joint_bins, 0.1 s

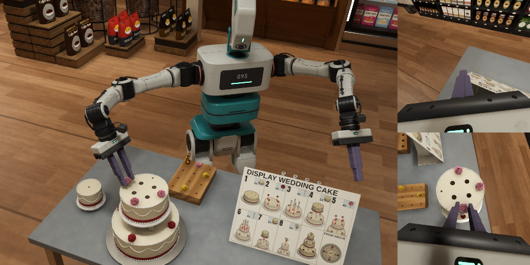R joints 98 70 -81 53 103 -91 -53, 526 -565 1077, 32 27 -91, 62 -78 -1, 27. L joints 109 28 -106 63 84 -53 39, 761 204 1132, 70 -6 -71, -6 -100 3, 0. Torso joints 393. Base. Camera 1504 -615 1979, -77 24 -59, 27 96 4

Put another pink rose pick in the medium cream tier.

130 129 122 129 131 130 128 43 128 128 128 128 128 128 128 0 128 128 128 128
